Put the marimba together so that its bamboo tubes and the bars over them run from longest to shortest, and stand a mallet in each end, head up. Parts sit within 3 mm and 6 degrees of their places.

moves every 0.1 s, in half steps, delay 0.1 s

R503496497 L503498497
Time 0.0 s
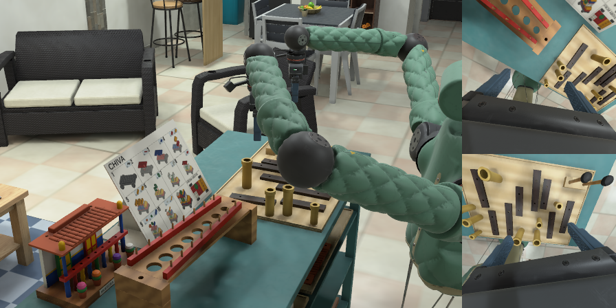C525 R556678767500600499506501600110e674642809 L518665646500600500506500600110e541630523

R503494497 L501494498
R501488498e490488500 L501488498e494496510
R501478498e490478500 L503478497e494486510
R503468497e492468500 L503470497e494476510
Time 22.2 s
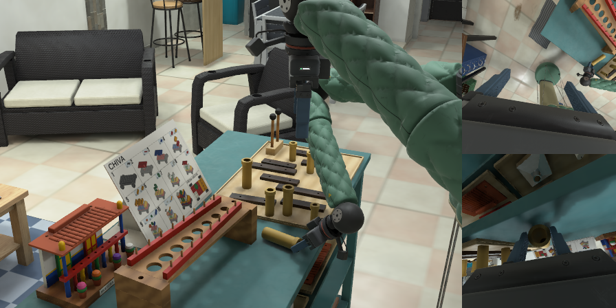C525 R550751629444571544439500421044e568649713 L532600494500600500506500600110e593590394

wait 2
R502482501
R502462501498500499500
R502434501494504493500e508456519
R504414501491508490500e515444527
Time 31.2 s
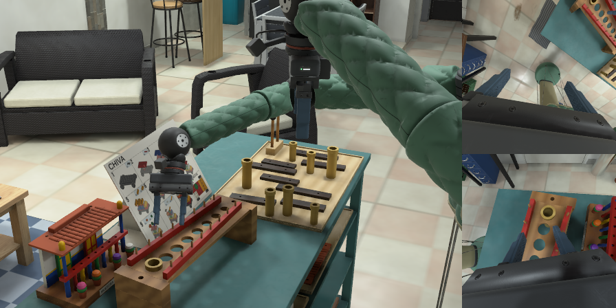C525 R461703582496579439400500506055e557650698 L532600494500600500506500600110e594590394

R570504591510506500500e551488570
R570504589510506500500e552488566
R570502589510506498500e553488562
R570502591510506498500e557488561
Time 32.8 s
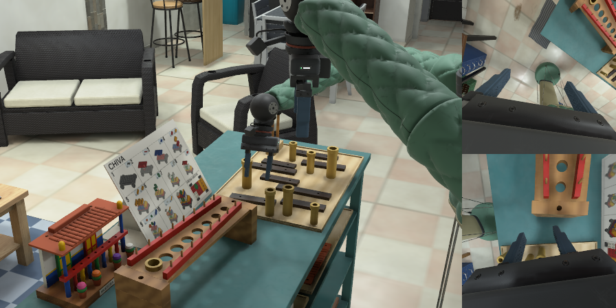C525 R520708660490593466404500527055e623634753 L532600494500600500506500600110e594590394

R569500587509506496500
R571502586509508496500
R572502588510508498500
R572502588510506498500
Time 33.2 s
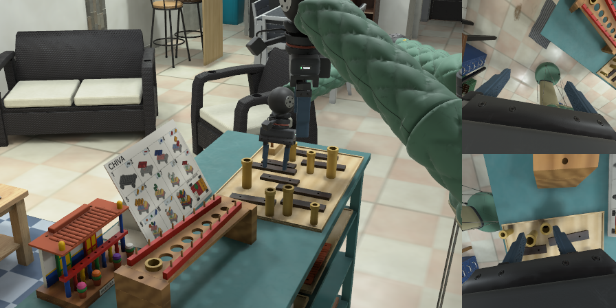C525 R535709680491596473405500532055e644632759 L532599494500600500506500600110e593590394

R569502587509506496500
R569502587511508495500
R572502588511508495500
R571502586509506496500
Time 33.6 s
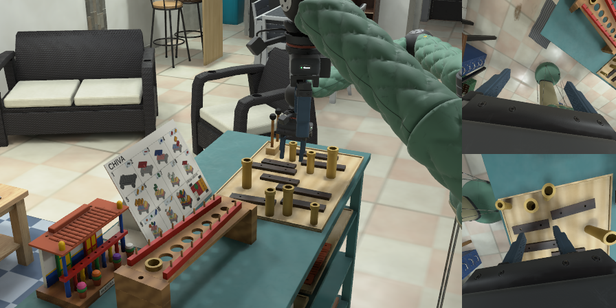C525 R550710699492598480407500537055e665629762 L532599494500600500506500600110e593590394

R572500588509506496500
R572500588509508496500
R572502588511508495500
R572502588511506495500e566490491
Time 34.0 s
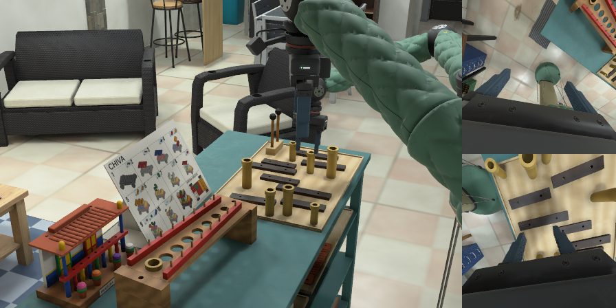C525 R565711719494599487409500542055e684625761 L532599494500600500506500600110e593590394

R571500586509506494500e568492491
R571500586509508496500
R571500586509508496500
R571502584509506494500
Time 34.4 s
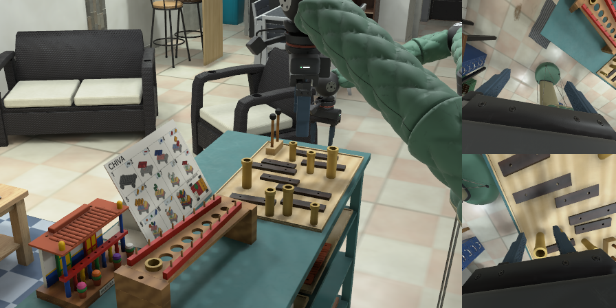C525 R581712738497600494412500547055e701621758 L532599495500600500506500600110e593590394

R560504574509506494500e539490489
R548510557507506496500e527498492
R528520533
R511524514502500500500
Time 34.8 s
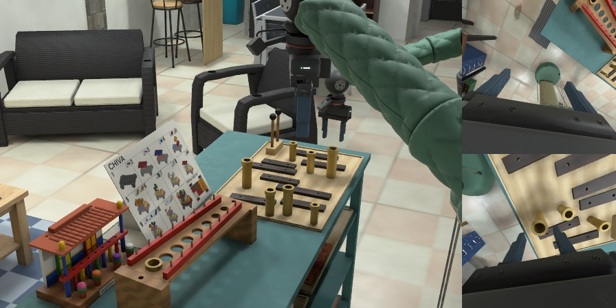C525 R592714753500600499414500551055e712619755 L532599494500600500506500600110e593590394

R504516501
hold
hold
hold
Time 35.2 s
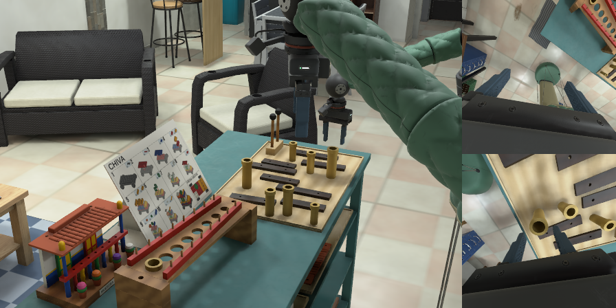C525 R593718754500600500414500550055e712619755 L531599495500600500506500600110e593590394

hold
R501498498
R499498494
hold
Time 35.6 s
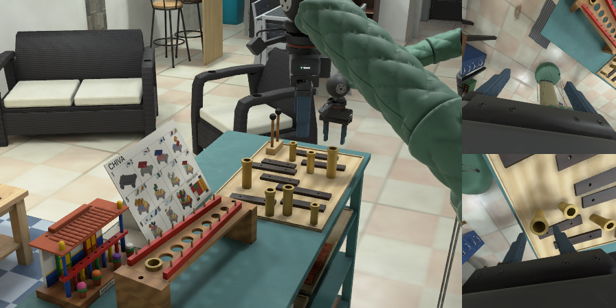C525 R593718754500600500414500550055e712619755 L532599494500600500506500600110e593590394

hold
hold
hold
R501506498
R501516498
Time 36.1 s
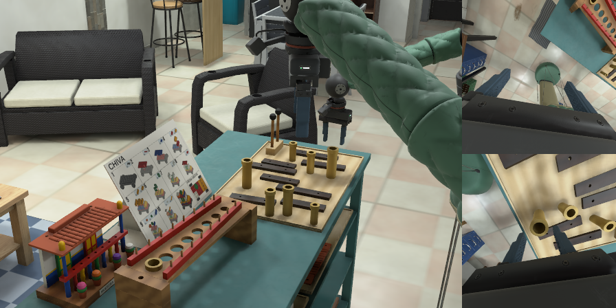C525 R593718753500600500414500550055e712619755 L532599494500600500506500600110e593590394

R501524498
R501526498
R501524498
R501520498
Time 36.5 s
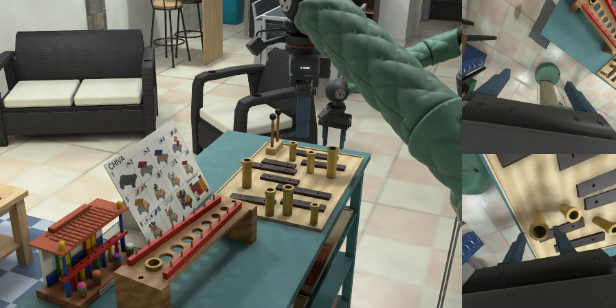C525 R592723753500600500414500550055e709619756 L532599494500600500506500600110e593590394

hold
hold
hold
R502496500500500500460
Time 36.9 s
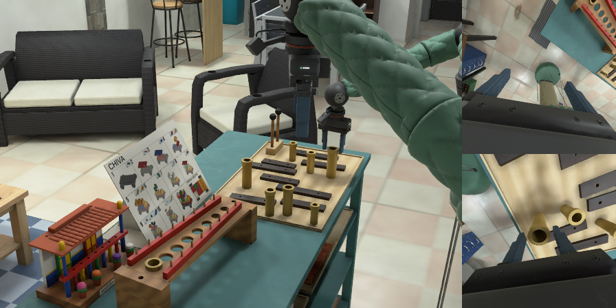C525 R592726753500600500414500550055e708619756 L532599494500600500506500600110e593590394

R502498500500500500460
R501498498500500500460
R501496498500500500460
R503496497500500500490
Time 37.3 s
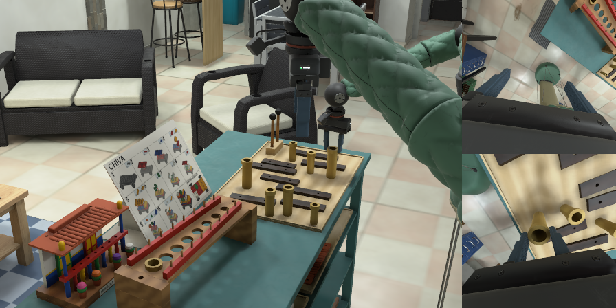C525 R592726753500600500414500550042e708619756 L532599494500600500506500600110e593590394

R503496497500500500490
R501496498500500500490
hold
hold
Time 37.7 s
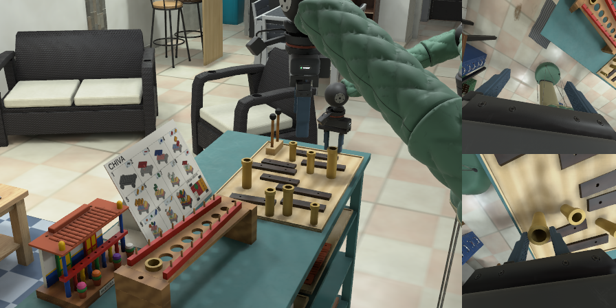C525 R592726753500600500414500550042e708619756 L532599494500600500506500600110e593590394

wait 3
R501480498
R501460496e506504499
R495432489e512504497
R486410475e504504499
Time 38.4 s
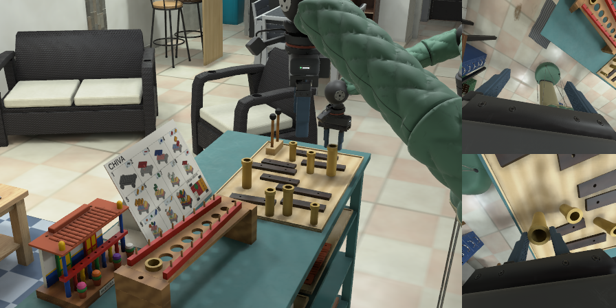C525 R592722753500600500414500550042e710619755 L532599495500600500506500600110e593590394

R468412452e481506506
R452430433e456512514
R438450420e433514520
R435464412500500500500e419514521
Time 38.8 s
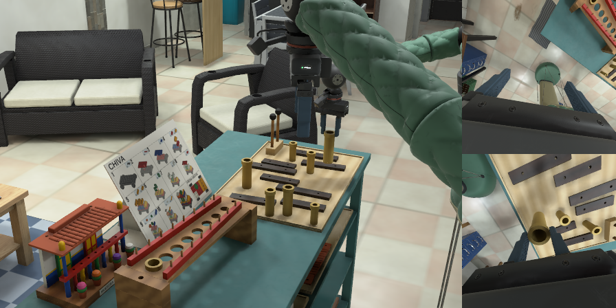C525 R586705744500600500414500550042e708620756 L532599494500600500506500600110e593590394

R437472412e414516520
R434470409
R436470408
R438470410
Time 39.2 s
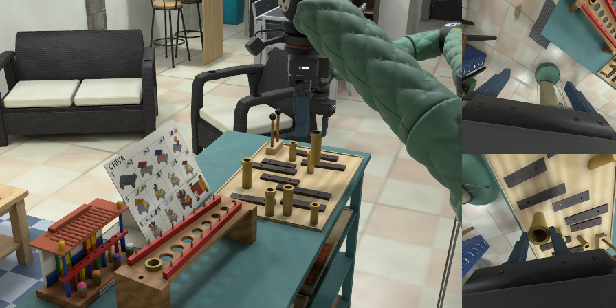C525 R571699725500600500414500550042e691623760 L531599495500600500506500600110e593590394

R436470408
R434470409
R434470409
R434472409
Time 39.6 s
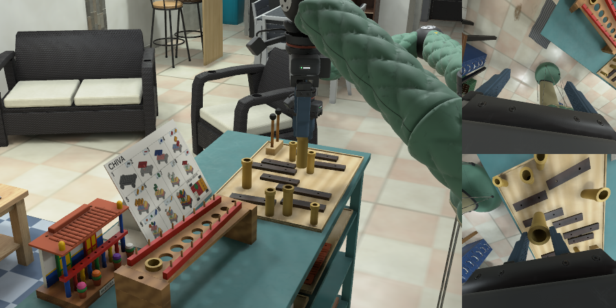C525 R557693706500600500414500550042e670626762 L532599494500600500506500600110e593590394

R434474411e378510489
R436474410e377508481
R436474408e375508475
R436478410500500502500e378506471
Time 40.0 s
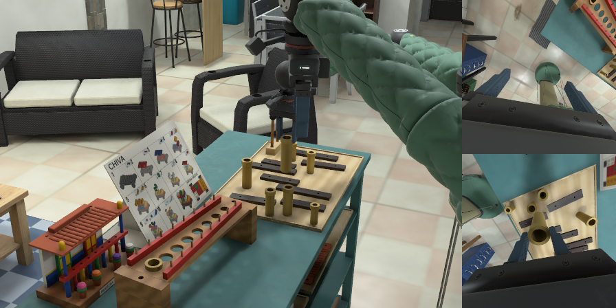C525 R542688686501600500414501550042e645628759 L531599494500600500506500600110e593590394

R436478408e374506461
R436480408e375504455
R434482409
R434482409
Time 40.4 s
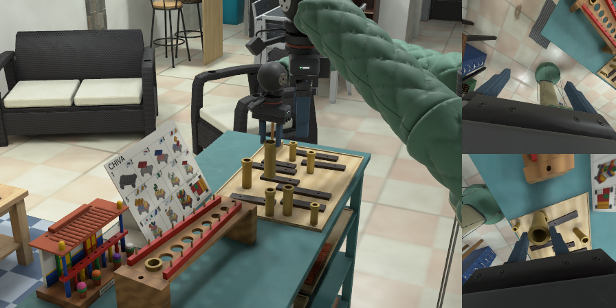C525 R527684667500600500414500550042e621629752 L532599494500600500506500600110e593590394

R434480409
R436484408
R436486410e396498434
R436488410e399496429
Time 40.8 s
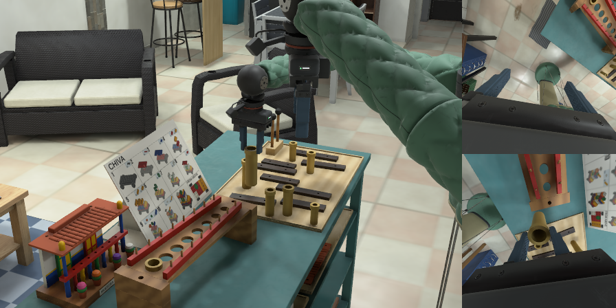C525 R512681647500600500414500550042e597629741 L531599494500600500506500600110e594590394

R436488410e402498424
R434490409
R432488409
R434492411
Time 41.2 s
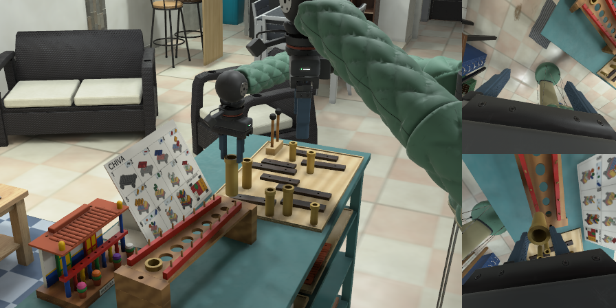C525 R497679627500600500413500550042e577628725 L532600494500600500506500600110e594591394

R434494411
R434492411e422498403
R437492414e430498403
R437492414e433504398
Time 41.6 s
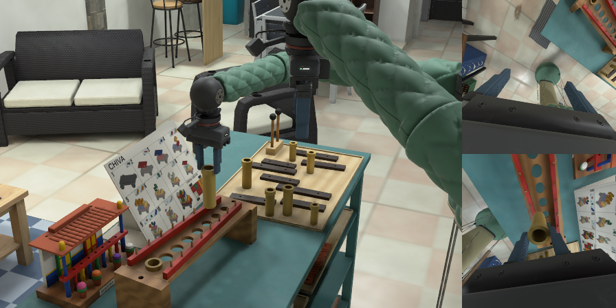C525 R482678607501600500413500550042e561628707 L531600494500600500506500600110e594591394

R435494412e436500394
R435498412
R435502414
R438520420
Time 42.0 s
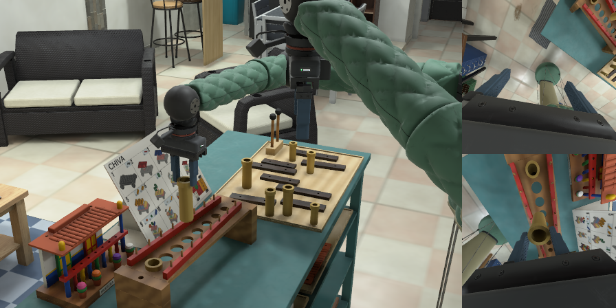C525 R468678588501600500414500550042e548627686 L532600493500600500506500600110e594591394

R455552439e467530409
R471572462e478540431
R486566485e488536458
R498544499
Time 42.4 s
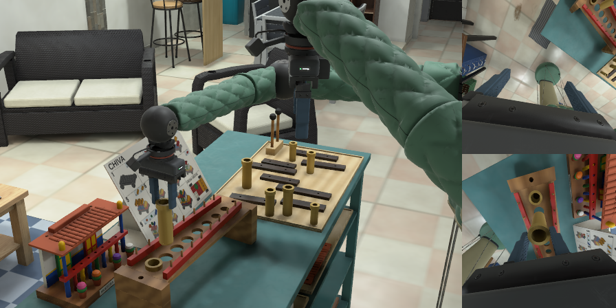C525 R457688573500600501413500550042e541631669 L531599493500600500506500600110e593589394

R503520503
hold
hold
hold
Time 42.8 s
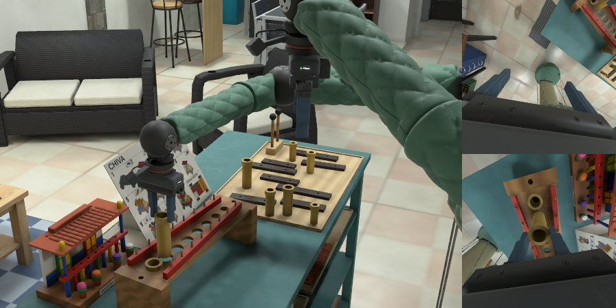C525 R456694573500600500414500550042e541634668 L532599494500600500506500600110e593590394

hold
hold
R503498505
R504498509
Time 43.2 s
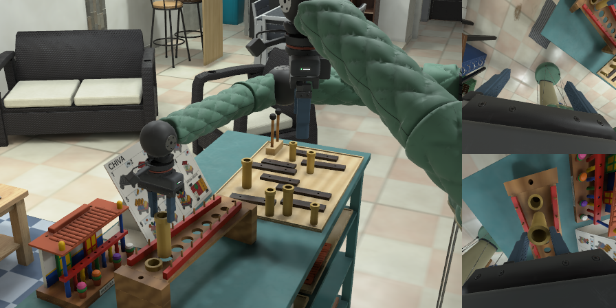C525 R456694572500600500413500550042e541634668 L532600493500600500506500600110e594590394

hold
hold
R502496501
hold
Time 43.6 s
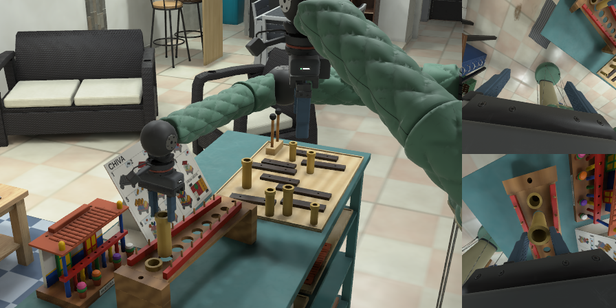C525 R456694573500600500414500550042e541635669 L532599494500600500506500600110e593590394

hold
R502502501
R504508501
R505510503
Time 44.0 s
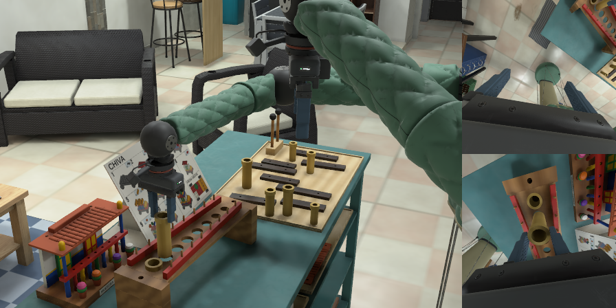C525 R456695573500600500414500550042e541635669 L532600494500600500506500600110e593590394

R503506503
R502506501
R502506501
hold
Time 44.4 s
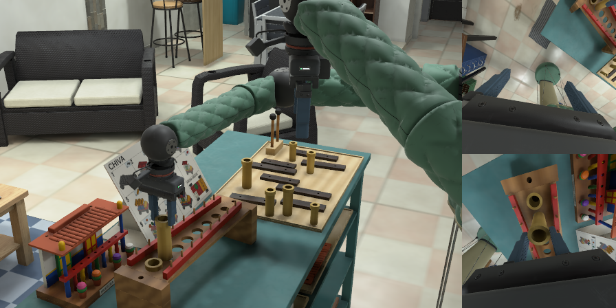C525 R456697573500600500414500550042e541636669 L532600494500600500506500600110e593590394

hold
R502498501
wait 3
R502506501
R502520501
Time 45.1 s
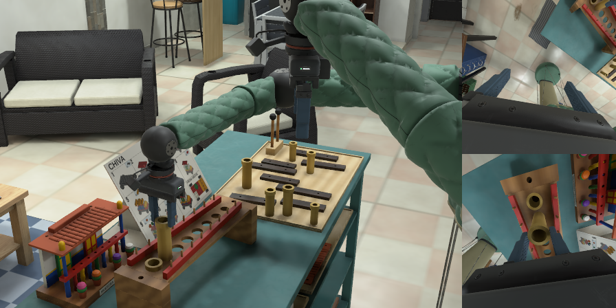C525 R456698573500600500414500550042e541637669 L532600494500600500506500600110e593590394

R503542503
R503558503
R502568501e498538476
R502568501e498534476
